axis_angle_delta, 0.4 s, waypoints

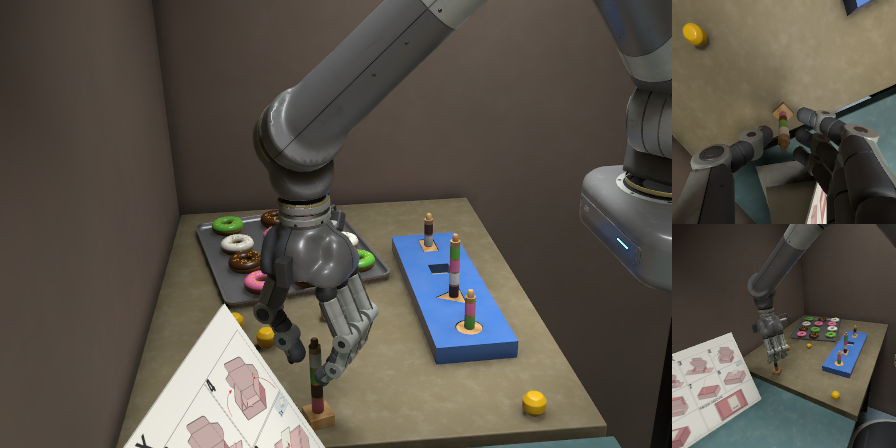R 591 187 107, -2 1 -100, -87 50 2, 29, tips 0 -27 176, 30 25 178, 0 26 178, -30 25 178. Camera 621 985 629, -7 -91 -40, -100 9 -3

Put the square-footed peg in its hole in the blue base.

position: 0.0 0.0 -5.8; rotation: 0.41 -0.91 0.01 0.2; thumb: 0.0 0.0 0.0; index: 0.0 0.0 0.0; middle: 0.0 0.0 -0.1; ring: 0.0 0.0 0.0
